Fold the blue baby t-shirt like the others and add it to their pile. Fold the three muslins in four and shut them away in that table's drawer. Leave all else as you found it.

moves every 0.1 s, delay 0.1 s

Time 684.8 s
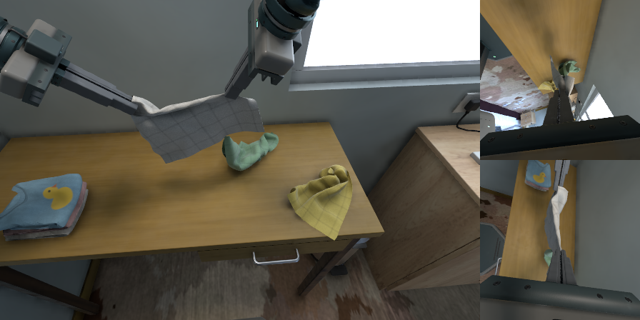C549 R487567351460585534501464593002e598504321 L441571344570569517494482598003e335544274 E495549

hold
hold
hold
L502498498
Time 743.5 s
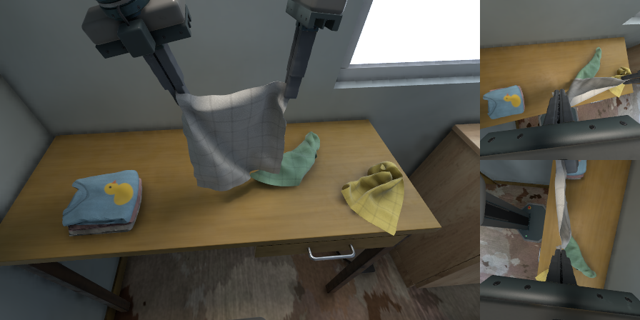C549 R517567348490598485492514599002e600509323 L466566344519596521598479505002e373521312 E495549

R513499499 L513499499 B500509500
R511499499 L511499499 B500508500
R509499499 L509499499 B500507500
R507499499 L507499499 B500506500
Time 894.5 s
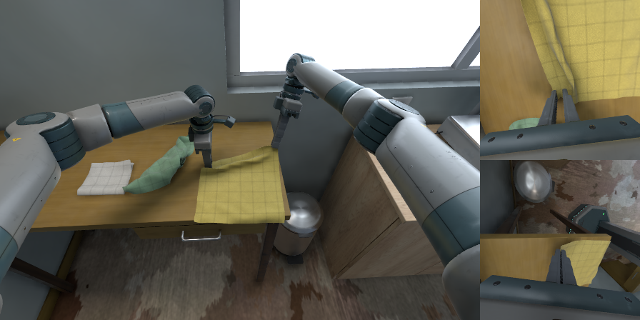C549 R522649393477590463505463407002e567580338 L464662382500600500505500400011e399580328 E497549

L500501496500500500494
L499501496500500500495
L499501496500500500495
hold
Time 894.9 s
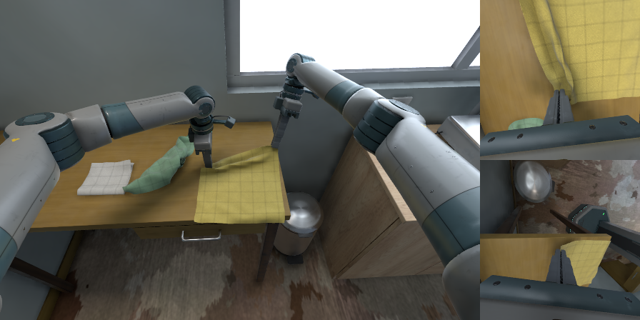C549 R522649393477590463505463407002e567580338 L464662382500600500505500400002e399580328 E497549

hold
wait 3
L498498501497500499500
L497495504494500497500
L496491508490500495500
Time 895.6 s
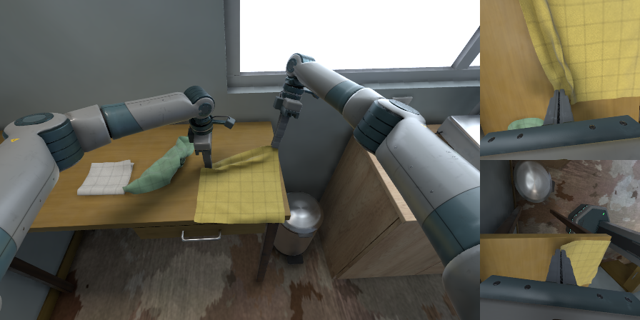C549 R522649393477590463505463407002e567580338 L464662382500600500505500400002e399580328 E497549

L496488510488500494500
L496487510487499493500
L496487509487499493500
L496487508488498493500
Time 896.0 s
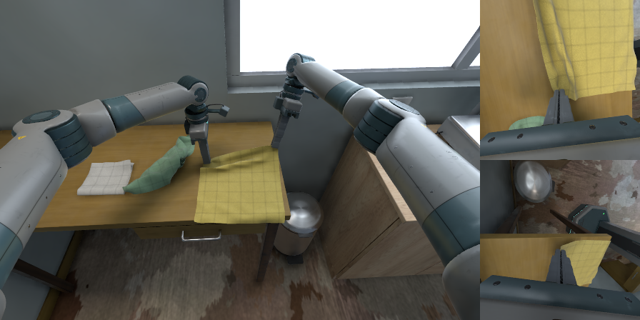C549 R522649393477590463505463407002e567580338 L463659385507599486505486401002e403579329 E497549

L497488507488498493500
L497490506489498493500
L498492504491499494500
L498494501
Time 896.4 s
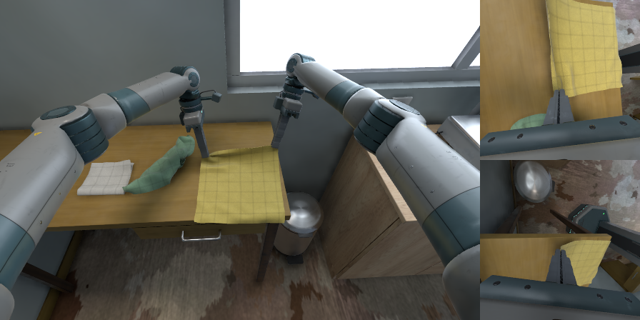C549 R522649393477590463505463407002e567580338 L461655388516595472505471405002e411578332 E497549

L499496499497500499500
L499498498499500500500
hold
hold
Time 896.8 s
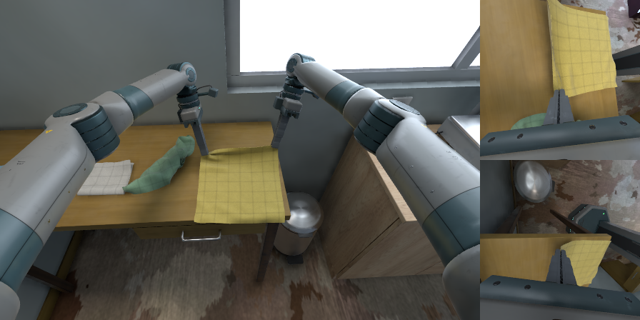C549 R522649393477590463505463407002e567580338 L461654389519592467505465406002e416578332 E497549

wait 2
L499498497
hold
L499499497
hold
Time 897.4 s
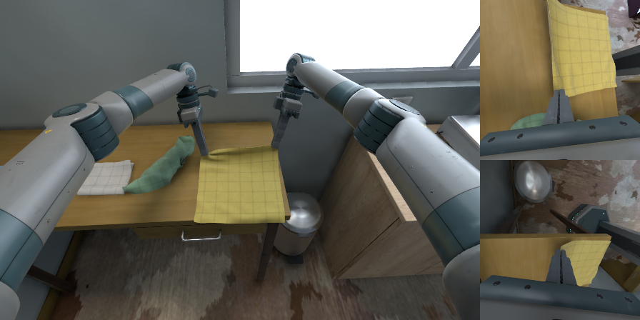C549 R522649393477590463505463407002e567580338 L461654389519592467505466406002e415578332 E497549

hold
R500495495502500500500 L500495496503500500500
R500491491505500499500e523499496 L500491492505500500500
R500486486509500499500 L500486488509500500500
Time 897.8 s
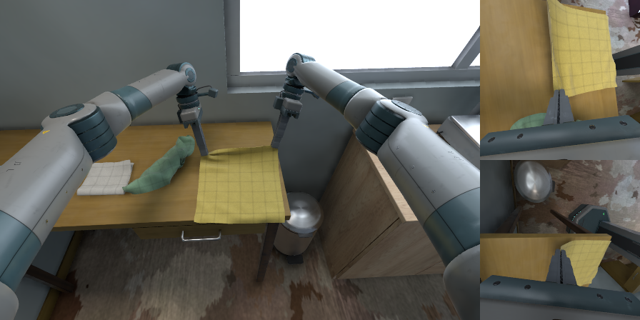C549 R522649393477590464505464407002e568580337 L461654388519593468505467406002e414578332 E497549

R500483482511500499500 L500482484511500500500e458493492
R500482478513499499500 L500481482512500500500
R500482477514499499500 L500482480513500500500
R500485476514499499500 L500485479513500501500
